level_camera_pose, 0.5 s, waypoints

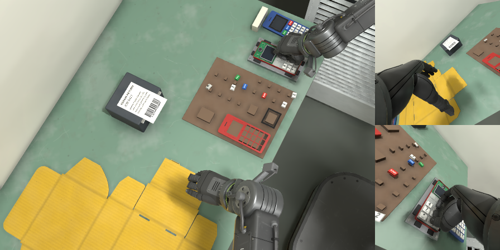R 174 1187 556, 10 100 -2, -85 9 52, 0, tips 14 29 90, 16 48 91, 6 36 58, -8 34 52, -18 33 47. L -30 999 168, 0 100 0, 88 0 -48, 81, tips 13 10 103, 18 -89 104, 3 -90 105, -11 -90 102, -24 -88 86. Camera 2010, -9 95 30, 100 9 0
R543797389510600498415509552000t500500500i500500500m500500500r500500500l500500500 L493750292500600500588500452081t500500500i500500500m500500500r500500500l500500500

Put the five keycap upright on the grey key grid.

R543797388t502503499i500498499r500501499l500501499
